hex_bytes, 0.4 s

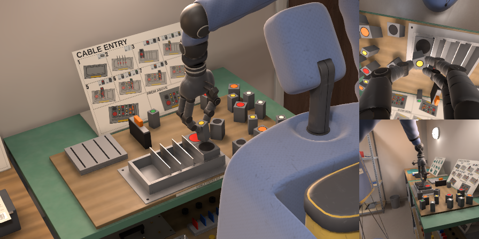R 0 939 1500, 2 99 10, -81 8 -58, 22, tips 0 -24 177, 15 23 178, -15 19 178. Camera 1972, -3 53 85, 100 7 0

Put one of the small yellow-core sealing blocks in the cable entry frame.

941A197C288A803B67E068008008008007F4800800800800
